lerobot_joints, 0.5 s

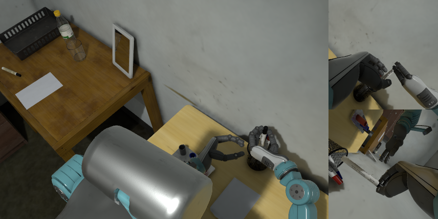R joints 26 17 -21 108 79 -41 -130, 558 -34 964, 91 40 -8, -39 92 9, 9, tips 15 34 124, 21 58 126, 4 58 125. L joints 2 9 -32 119 -31 -22 123, 483 10 934, 52 -85 0, -85 -52 0, 24, tips 15 -27 124, 21 -66 125, 4 -66 125. Torso joints 262. Base. Camera 1 -228 1836, 42 47 -78, 60 -79 -16
{"right_j1.pos": 25.6, "right_j2.pos": 17.1, "right_j3.pos": -21.1, "right_j4.pos": 108.3, "right_j5.pos": 78.6, "right_j6.pos": -41.4, "right_j7.pos": -130.2, "right_grip.pos": 10, "right_thumb_x.pos": 14.6, "right_thumb_y.pos": 33.7, "right_thumb_z.pos": 124.5, "right_index_x.pos": 20.7, "right_index_y.pos": 57.9, "right_index_z.pos": 125.9, "right_middle_x.pos": 3.7, "right_middle_y.pos": 58.4, "right_middle_z.pos": 124.9, "left_j1.pos": 2.0, "left_j2.pos": 8.9, "left_j3.pos": -31.7, "left_j4.pos": 119.4, "left_j5.pos": -30.8, "left_j6.pos": -21.9, "left_j7.pos": 122.7, "left_grip.pos": 25, "left_thumb_x.pos": 15.2, "left_thumb_y.pos": -27.4, "left_thumb_z.pos": 124.2, "left_index_x.pos": 21.0, "left_index_y.pos": -65.8, "left_index_z.pos": 125.3, "left_middle_x.pos": 4.3, "left_middle_y.pos": -65.9, "left_middle_z.pos": 125.4, "t1.pos": 261.9, "forward.pos": 0.0, "left.pos": 0.0, "turn_left.pos": 0.0}

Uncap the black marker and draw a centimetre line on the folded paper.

{"right_j1.pos": 13.3, "right_j2.pos": 14.2, "right_j3.pos": -22.9, "right_j4.pos": 126.3, "right_j5.pos": 53.2, "right_j6.pos": -38.3, "right_j7.pos": -119.0, "right_grip.pos": 0, "right_thumb_x.pos": 15.8, "right_thumb_y.pos": 47.1, "right_thumb_z.pos": 120.5, "right_index_x.pos": 20.1, "right_index_y.pos": 47.9, "right_index_z.pos": 122.5, "right_middle_x.pos": 4.0, "right_middle_y.pos": 54.3, "right_middle_z.pos": 123.3, "left_j1.pos": 2.0, "left_j2.pos": 8.9, "left_j3.pos": -31.7, "left_j4.pos": 119.4, "left_j5.pos": -30.8, "left_j6.pos": -22.0, "left_j7.pos": 122.6, "left_grip.pos": 25, "left_thumb_x.pos": 15.3, "left_thumb_y.pos": -26.9, "left_thumb_z.pos": 124.6, "left_index_x.pos": 21.0, "left_index_y.pos": -65.7, "left_index_z.pos": 125.8, "left_middle_x.pos": 4.3, "left_middle_y.pos": -66.1, "left_middle_z.pos": 125.4, "t1.pos": 261.8, "forward.pos": 0.0, "left.pos": 0.3, "turn_left.pos": 0.0}
